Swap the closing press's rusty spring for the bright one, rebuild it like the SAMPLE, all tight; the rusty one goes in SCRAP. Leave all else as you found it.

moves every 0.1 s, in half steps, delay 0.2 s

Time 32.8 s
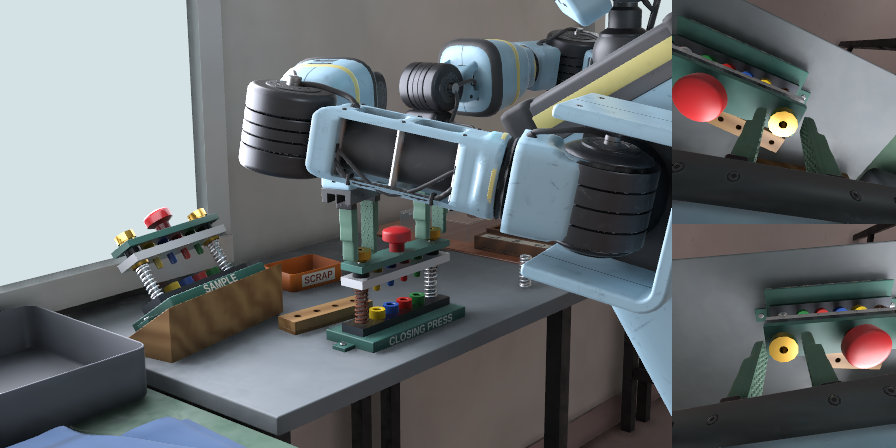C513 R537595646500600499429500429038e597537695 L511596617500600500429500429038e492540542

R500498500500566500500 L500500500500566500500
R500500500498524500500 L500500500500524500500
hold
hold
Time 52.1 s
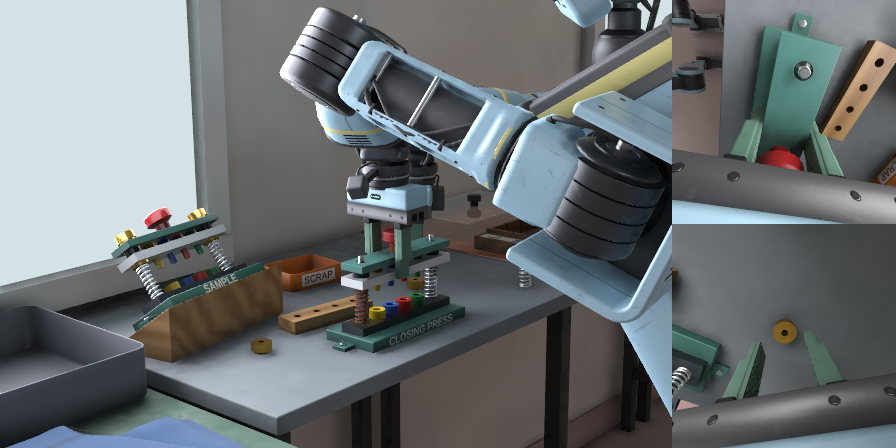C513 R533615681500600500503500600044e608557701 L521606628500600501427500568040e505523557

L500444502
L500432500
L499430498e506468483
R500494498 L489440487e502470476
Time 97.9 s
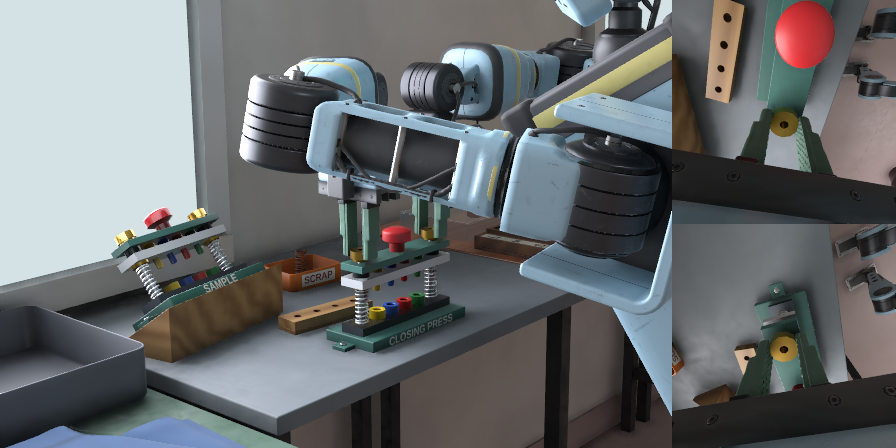C513 R537595646499600500563500422027e597542696 L511596617500600500563500422027e492538542

R500500502499612498500 L500502500502612499500
R500500502497612497500e502488499 L500502500502612499500e499506498
R500500502497612497500 L500502500502612499500
R500500502499612498500 L500502500502612500500
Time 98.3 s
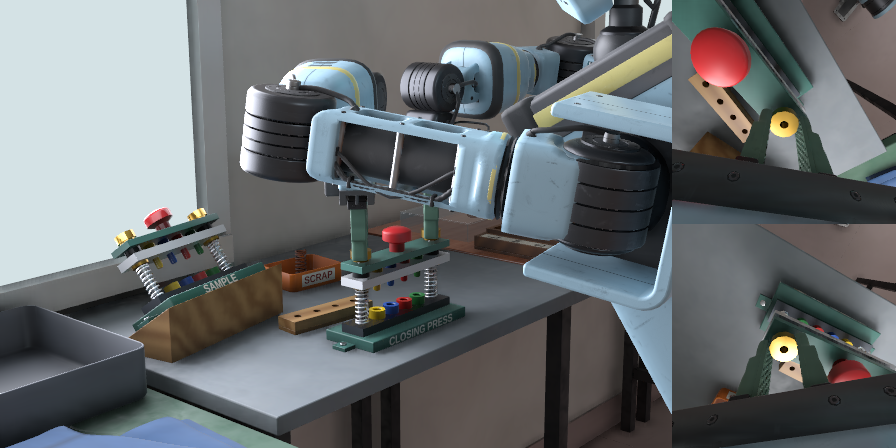C513 R537595646499600500485500401027e597540695 L511596618500600500484500401027e492541542

R500500502499614498500e502488499 L500502500502612499500e499508498
R500500502499614498500 L500502500502612499500
R500500502499604498500 L500502500502604499500
R500500500499566498500 L500502498502564499500
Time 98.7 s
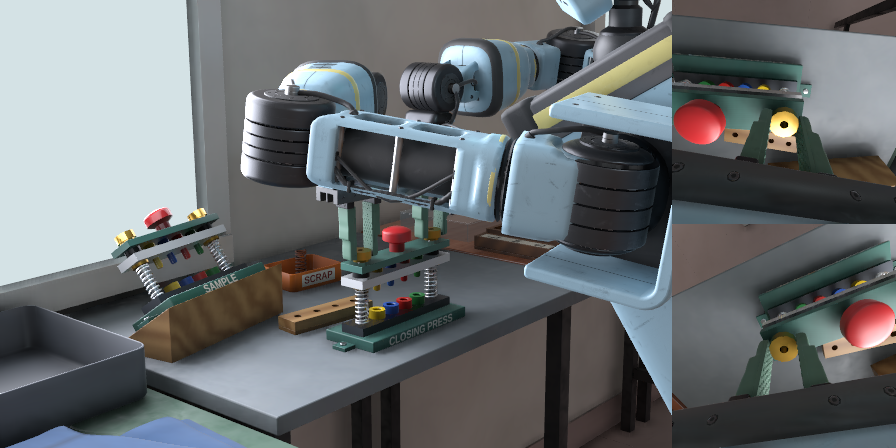C513 R537595646500600500411500454027e597537695 L511596618500600499411500455027e492542543

L500502498502522499500
R500500500500504500500
hold
hold
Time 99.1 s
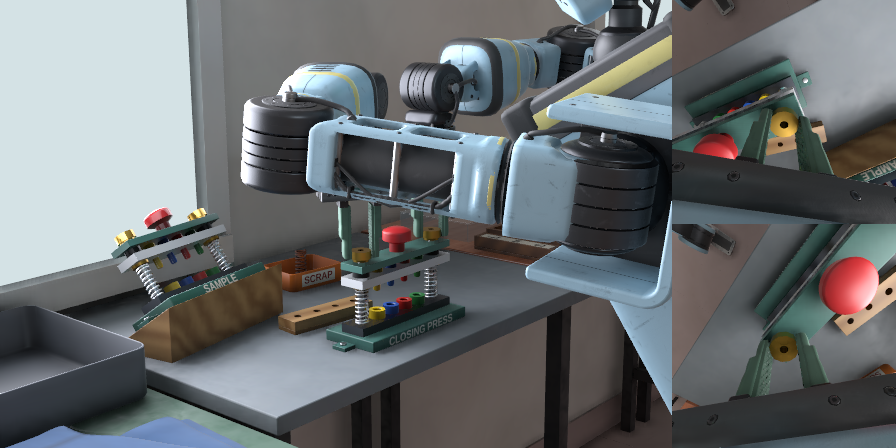C513 R537595646500600500402500481027e597536695 L511596618500600500402500482027e491544542

R500500502500486500511 L500502498500486498511
R500500502500468500500 L500502498500466498500e500496500
R500500500500436500500e500500500 L500500500500434500500
R500500498500404502500 L500498500498404500500
R500498500501390502500 L500500500498390500500e500492498
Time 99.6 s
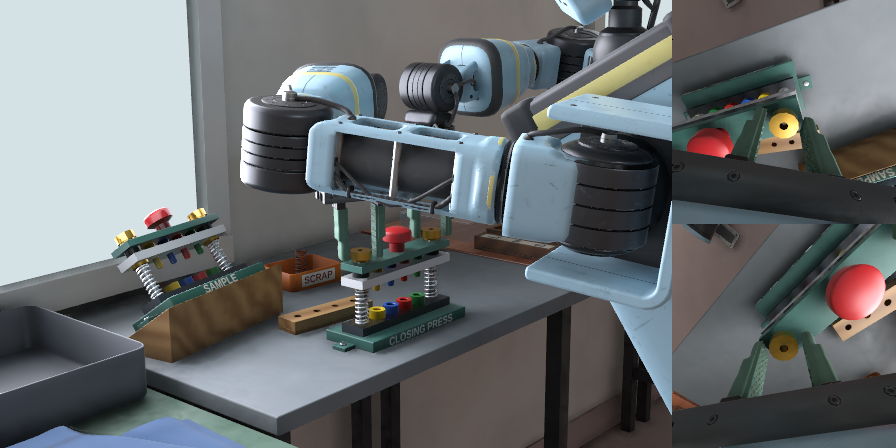C513 R537595646500600500406500465038e597537695 L511597618500600500406500465038e491543542

R500500500501390502500 L500500500500390500500
R500502500500390502500 L500500500500390500500e500486498
R500500500500388502500 L500500500498388500500
R500500500501388502500e498504500 L500500502498388500500
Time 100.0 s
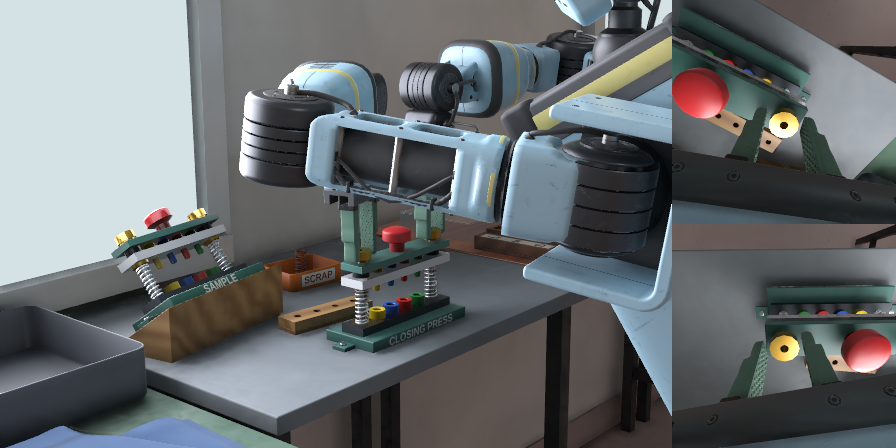C513 R537595646500600500470500405038e597539695 L511596617500600501470501405038e492541542

R500502500501388502500 L500500502498388500500
R500500500500388502500 L500500500498388500500e503486503
R500500500500388502500 L500500500498388500500
R500500500501390502500 L500500500498390500500
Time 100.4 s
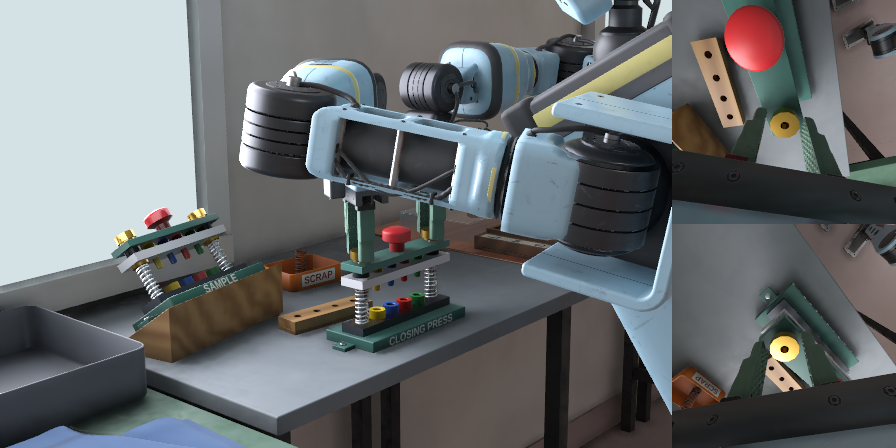C513 R537595646500600500551500414038e597541696 L511596618500600500551500414038e492539542

R500500500501390502500e500506500 L500500500498390500500e502488499
R500500500500388502500 L500500500498388500500
R500500500500388502500 L502498500498388500500e504484501
R500500500501388502500 L502500500498388500500
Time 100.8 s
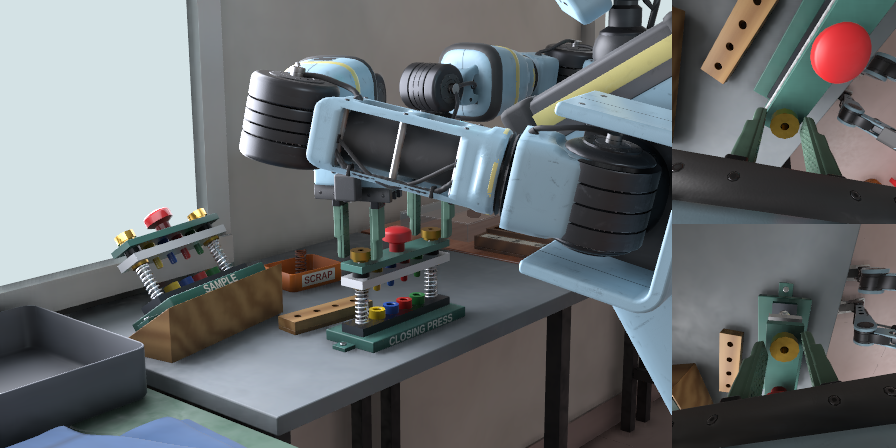C513 R537595646500600500598500480038e597543696 L511596618500600500598500480038e493536542

R500500500501388502500 L500500500498388500500
R500500500501390502500e498504500 L500500500498390500500e506480501
R500500500500390502500 L500500500498390500500
R500500500500388500500 L500498500498388500500
